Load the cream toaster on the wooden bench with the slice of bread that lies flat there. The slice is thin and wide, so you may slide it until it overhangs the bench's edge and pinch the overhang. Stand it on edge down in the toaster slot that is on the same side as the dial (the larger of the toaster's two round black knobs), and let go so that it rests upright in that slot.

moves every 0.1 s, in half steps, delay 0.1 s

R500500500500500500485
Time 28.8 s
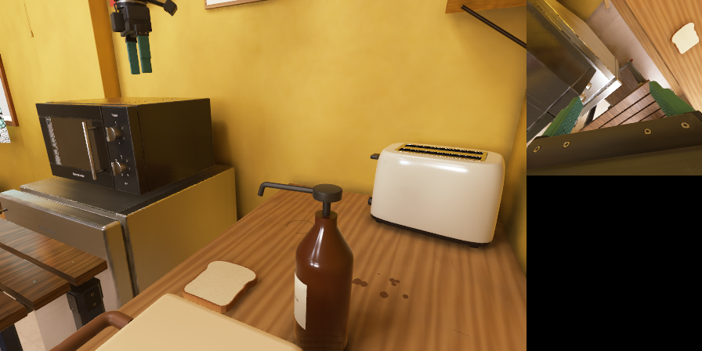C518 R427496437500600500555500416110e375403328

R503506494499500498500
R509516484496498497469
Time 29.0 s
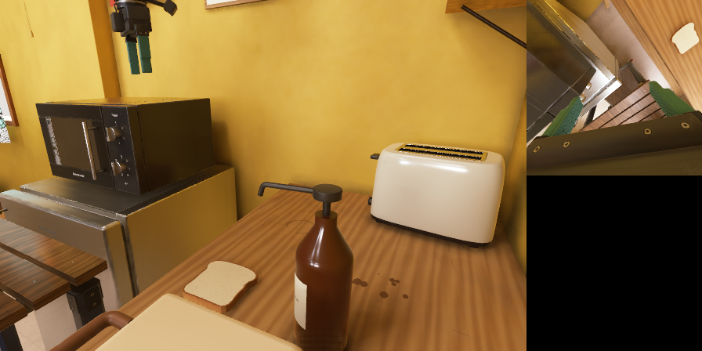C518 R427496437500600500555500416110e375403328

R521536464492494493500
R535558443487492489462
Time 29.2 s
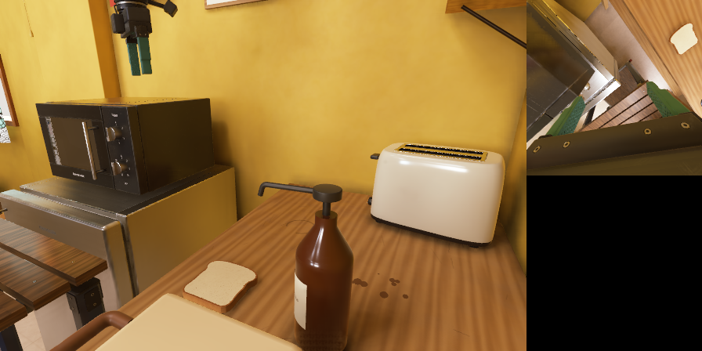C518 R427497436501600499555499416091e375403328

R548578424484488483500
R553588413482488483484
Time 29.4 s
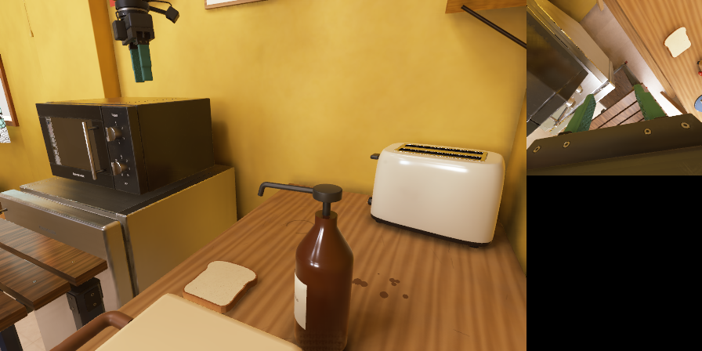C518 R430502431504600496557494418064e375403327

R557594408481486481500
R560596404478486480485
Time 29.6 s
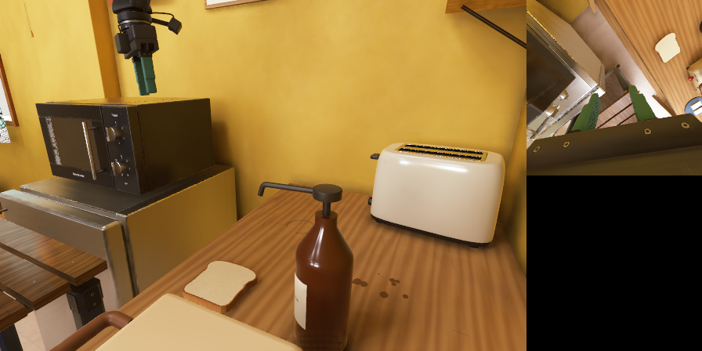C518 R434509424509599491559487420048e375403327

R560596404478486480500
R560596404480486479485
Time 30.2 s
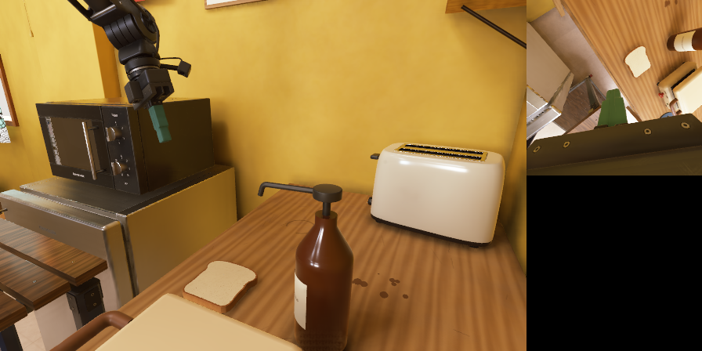C518 R449532402527593476564464432000e381405326

R559596407479486482500
R558596410481486481500
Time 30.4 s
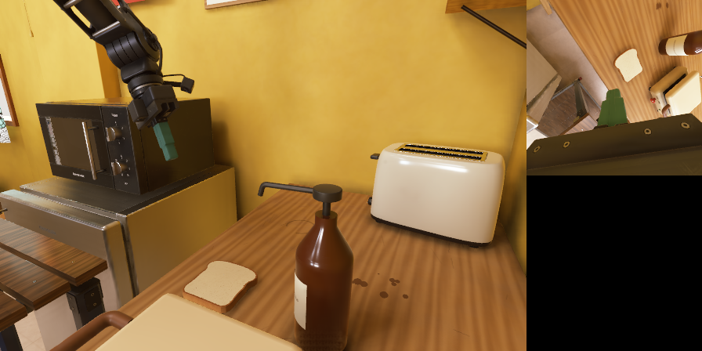C518 R454540394533590472564457436000e385406326

R558592417482488483500
R556590427485488485500
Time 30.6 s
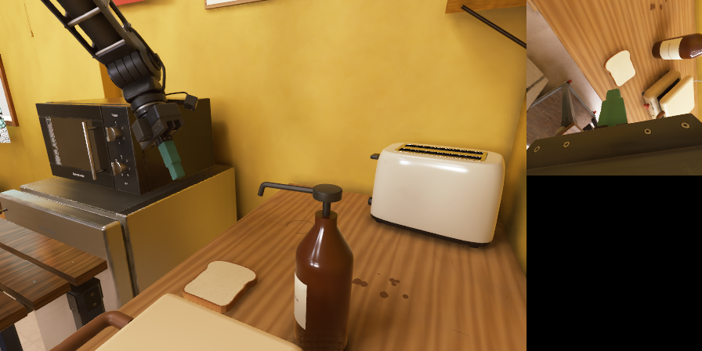C518 R458547387538587468564451441000e390408327

R556590436486490487500
R556588440489490488500
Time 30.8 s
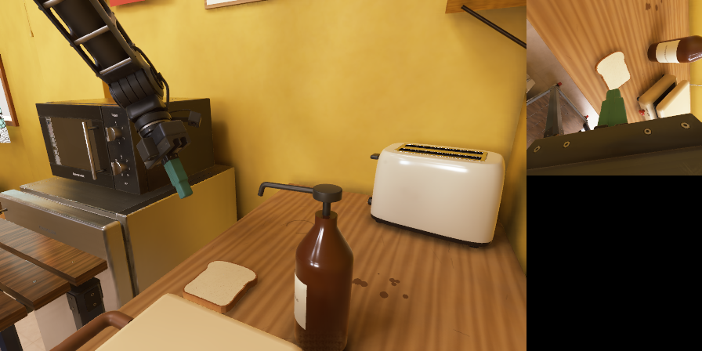C518 R463554381542584466564446445000e396411327

R557586445489492488500
R555582446490492490500
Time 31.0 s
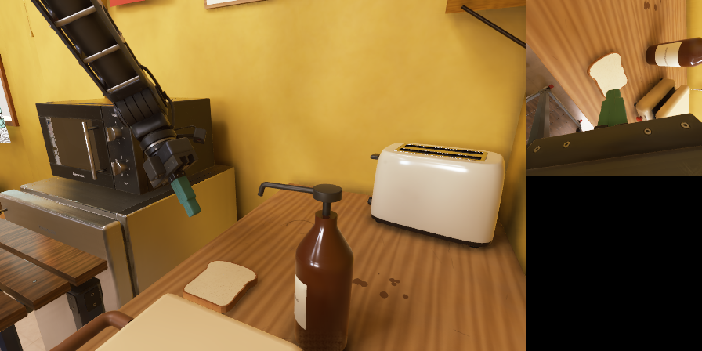C518 R467561376546581464563442449000e403415328

R546572455491494491500
R536556465494496492500
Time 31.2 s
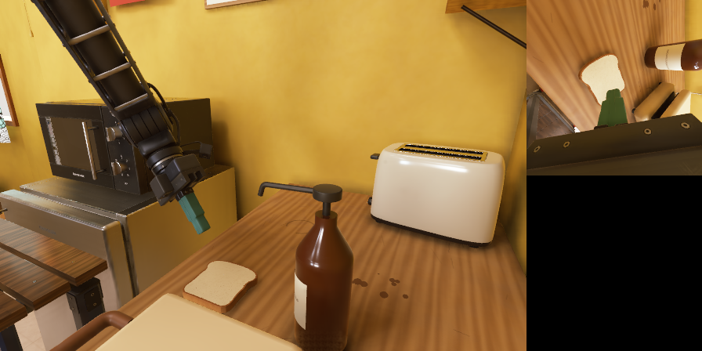C518 R471568372549579463563439452000e409418328

R522536477495496496500
hold
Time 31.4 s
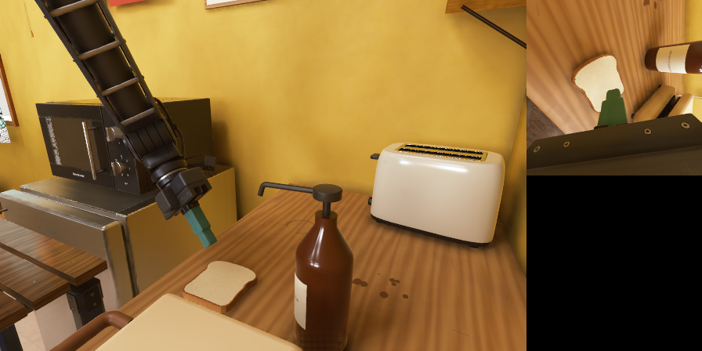C518 R474572369551577462562437454000e415422329

hold
R502502499
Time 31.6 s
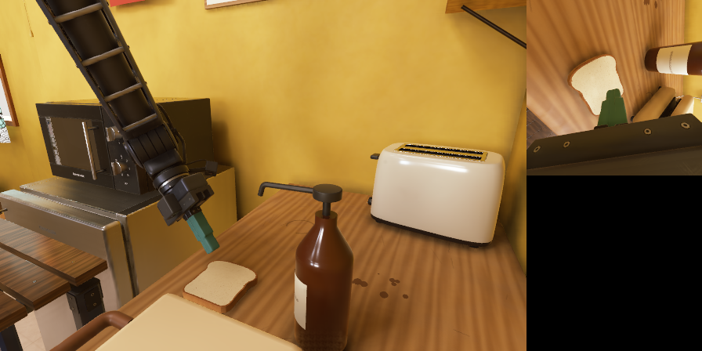C518 R475574368551577462562436455000e417423329

hold
hold
R502500499
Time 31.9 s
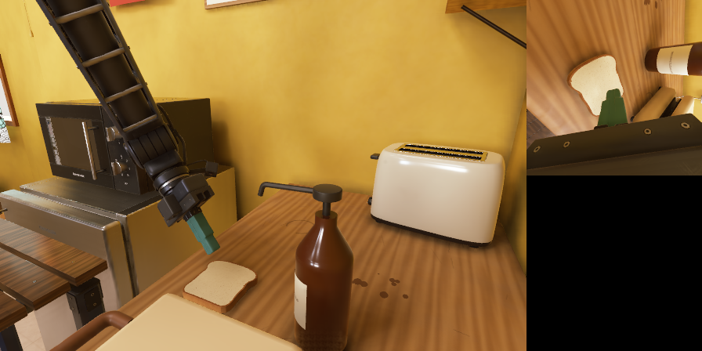C518 R475574368551577462562436455000e417423329

R509504491
R518510479
R537518460e523516474
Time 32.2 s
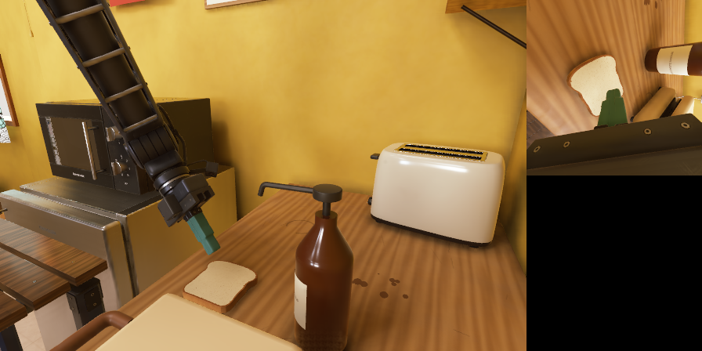C518 R476574368551577462562436455000e417424329

R553528442
R564536429
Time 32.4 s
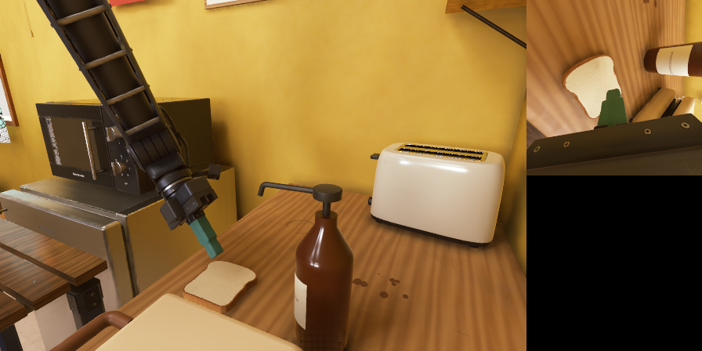C518 R478575366551577462562436455000e418424327

R565540427499500498500
R556546436
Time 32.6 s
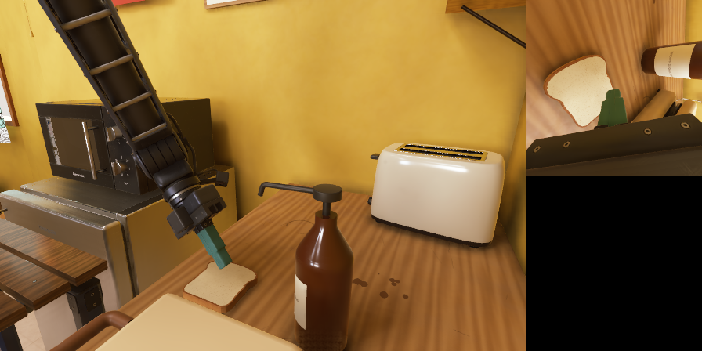C518 R482578360551577462562436455000e421426324

R542550450
R523546474
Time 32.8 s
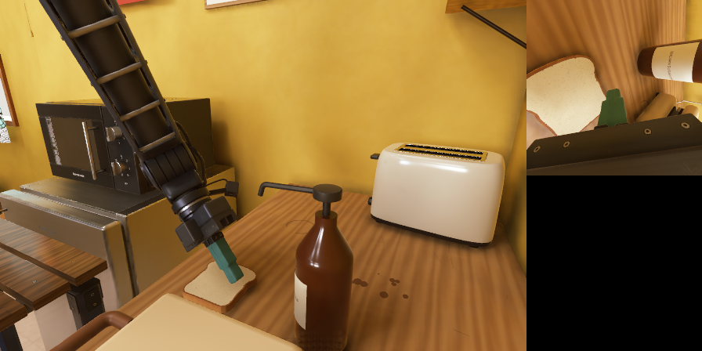C518 R487581355552577462562436455000e424429322

R504538495
R487526518
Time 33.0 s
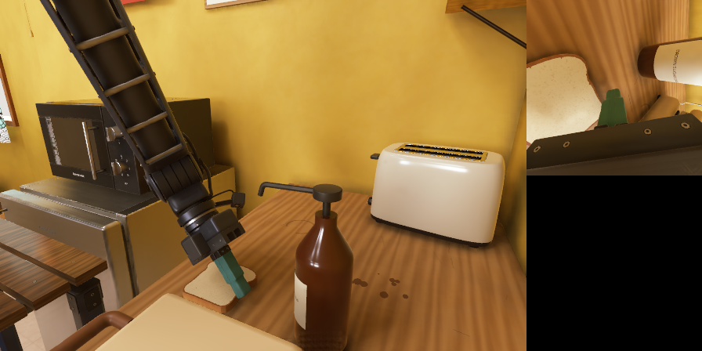C518 R490585352552576462562436455000e427432320

R472514537
R459506554e508508528
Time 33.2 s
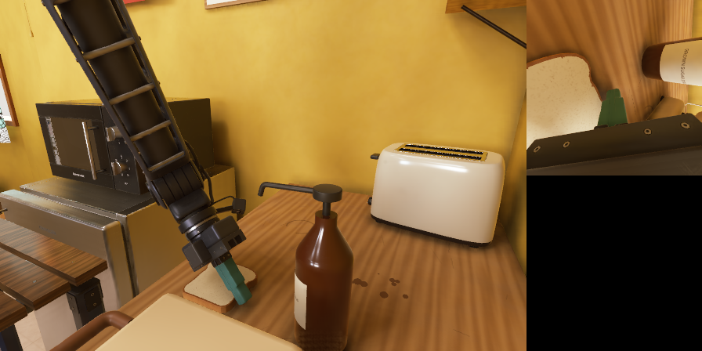C518 R490588352552576462562435455000e429434321

R450502563
R444500569
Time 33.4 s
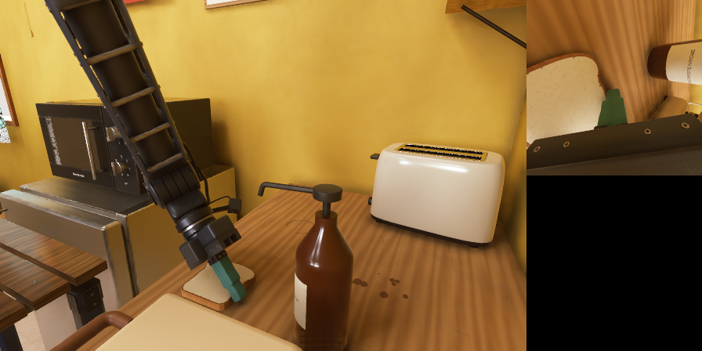C518 R487588356552576462562435455000e430434323

R440500571
R440500571
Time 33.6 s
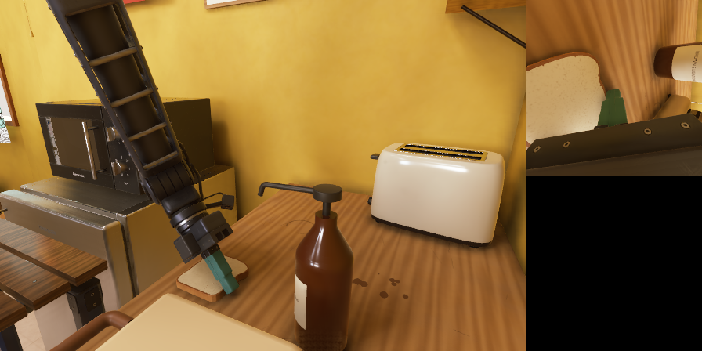C518 R483589361552576462562435455000e430435326

R442500570
R450500563
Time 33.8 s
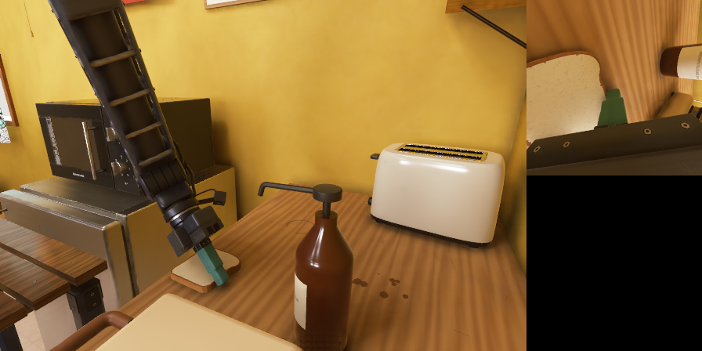C518 R478589367552576462562435455000e430435330

R459498554
R469492539
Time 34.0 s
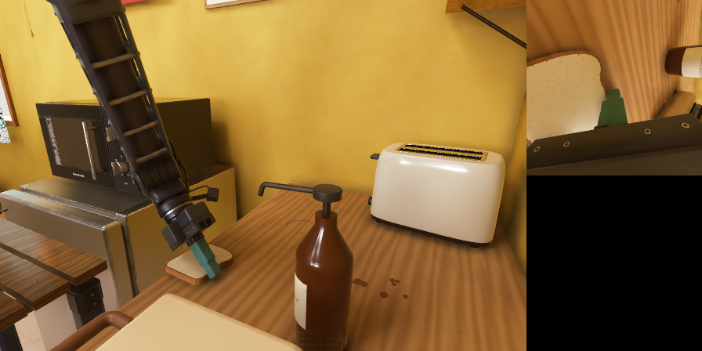C518 R474589372552576462562435455000e430435334

R478484527
R481470519500498496500
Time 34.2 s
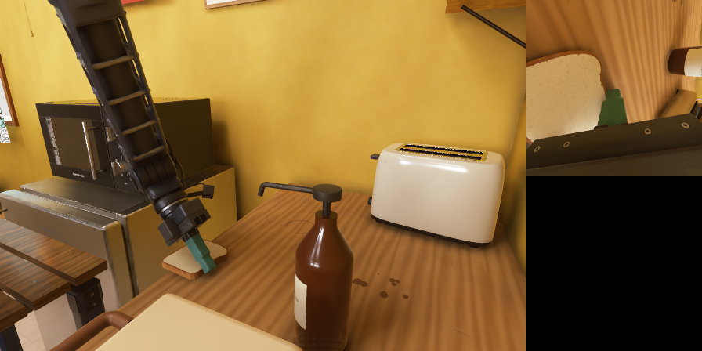C518 R471588376552576462562435455000e430435336

R477462521498492492500
R461464537494484485500e473482530
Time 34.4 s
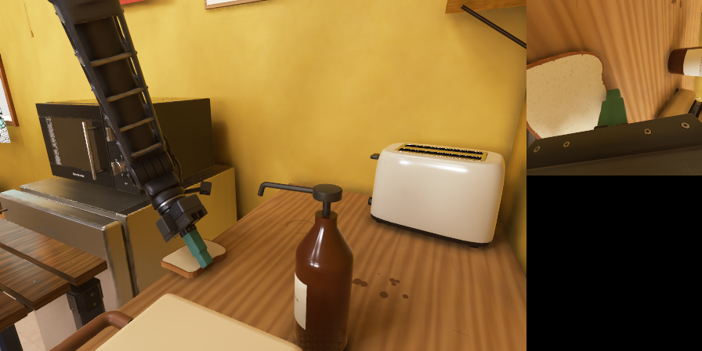C518 R469587378552576462561435455000e429434337

R444474553490476478500
R428482568487472471500
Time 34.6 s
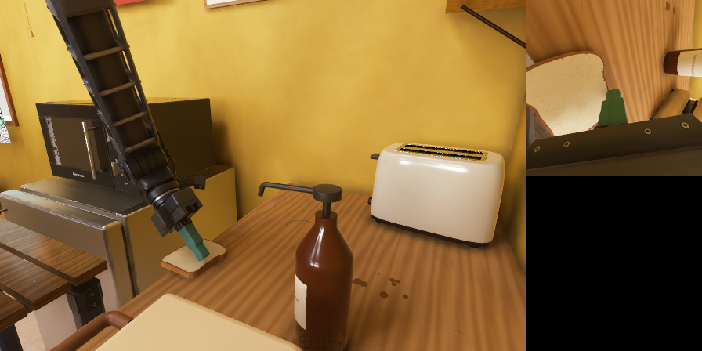C518 R467583380556574463561433458000e426432339

R420490575485468467527
R418496576486466465500
